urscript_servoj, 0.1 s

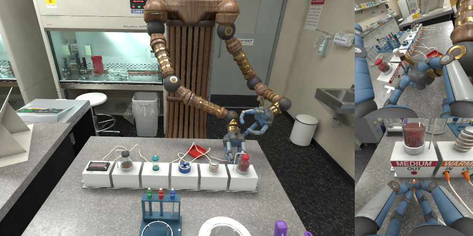R joints -15 51 -92 58 -4 -70 -123, 734 262 52, 82 0 -57, -40 -71 -58, 6, tips 0 -12 179, 13 0 178, 1 13 179, -12 0 178. L joints 97 35 -89 97 102 -72 40, 618 312 214, 40 -85 -34, -75 -51 42, 35, tips 0 28 163, 146 0 157, 0 -27 163, -145 0 158. Torso joints 490. Base. Camera 1659 -47 812, -88 -2 -47, -3 100 2
servoj([-0.2665, 0.8851, -1.5993, 1.0149, -0.0620, -1.2299, -2.1401]) # right
rq_move(248) # right
set_thumb([0.000, -0.012, 0.179]) # right
set_index([0.013, 0.000, 0.178]) # right
set_middle([0.001, 0.013, 0.179]) # right
set_ring([-0.012, 0.000, 0.178]) # right
servoj([1.6917, 0.6056, -1.5530, 1.6980, 1.7722, -1.2637, 0.6990]) # left
rq_move(209) # left
set_thumb([0.000, 0.028, 0.163]) # left
set_index([0.146, 0.000, 0.157]) # left
set_middle([0.000, -0.027, 0.163]) # left
set_ring([-0.145, 0.000, 0.158]) # left
set_torso([0.490])
set_base([0.000, 0.000, 0.0000])

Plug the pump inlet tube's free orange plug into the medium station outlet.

servoj([-0.2866, 0.8897, -1.5900, 0.9600, -0.0570, -1.1917, -2.1361]) # right
rq_move(255) # right
set_thumb([0.000, 0.000, 0.172]) # right
set_index([-0.003, 0.000, 0.168]) # right
set_middle([0.000, -0.006, 0.168]) # right
set_ring([0.004, 0.000, 0.168]) # right
servoj([1.7082, 0.6136, -1.5674, 1.7210, 1.7467, -1.2446, 0.8275]) # left
set_index([0.146, 0.000, 0.158]) # left
